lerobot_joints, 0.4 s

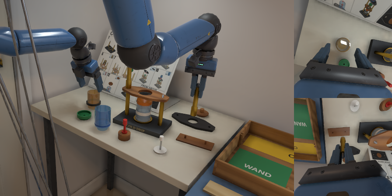R joints 4 17 84 0 -100 -21, 541 -246 185, 2 0 -100, -30 95 -1, 15. L joints -9 -7 95 -7 -67 -160, 470 181 104, 38 6 -92, 16 -99 0, 78. Torso joints 817. Base. Camera -289 -592 540, 76 50 -40, 58 -81 8
{"right_j1.pos": 3.8, "right_j2.pos": 16.6, "right_j3.pos": 84.4, "right_j4.pos": 0.1, "right_j5.pos": -99.9, "right_j6.pos": -21.2, "right_grip.pos": 16, "left_j1.pos": -9.0, "left_j2.pos": -7.1, "left_j3.pos": 95.4, "left_j4.pos": -7.5, "left_j5.pos": -66.8, "left_j6.pos": -160.0, "left_grip.pos": 83, "t1.pos": 816.7, "forward.pos": 0.0, "left.pos": 0.0, "turn_left.pos": 0.0}

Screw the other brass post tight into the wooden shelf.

{"right_j1.pos": -5.1, "right_j2.pos": 16.2, "right_j3.pos": 92.4, "right_j4.pos": 0.3, "right_j5.pos": -106.6, "right_j6.pos": -40.0, "right_grip.pos": 0, "left_j1.pos": -9.0, "left_j2.pos": -7.1, "left_j3.pos": 95.5, "left_j4.pos": -7.4, "left_j5.pos": -66.8, "left_j6.pos": -160.1, "left_grip.pos": 83, "t1.pos": 816.8, "forward.pos": 0.0, "left.pos": 0.0, "turn_left.pos": 0.0}
